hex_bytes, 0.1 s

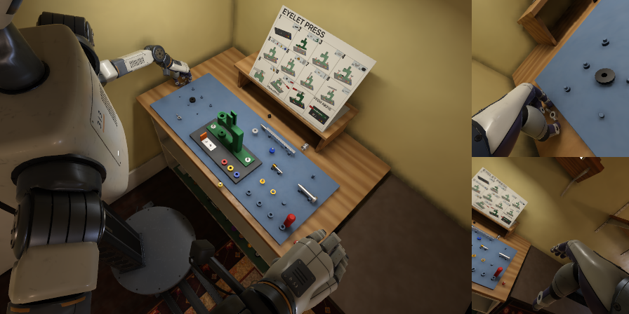R 135 477 84, 27 94 21, 75 -35 56, 96, tips 15 -12 123, 21 106 124, 4 106 125, -13 107 122, -28 104 102. L -219 946 1003, -1 100 3, -91 0 -42, 21, tips 15 -22 124, 15 -72 126, 6 -43 75, -10 -40 66, -22 -39 60. Base. Camera 961, 4 86 52, 100 -5 0

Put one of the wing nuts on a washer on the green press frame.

800800800800800800000800800800800800800800800800800800800800800800800800800800800800CBE8007ED7FD800814802800800800800800800800800800800800800
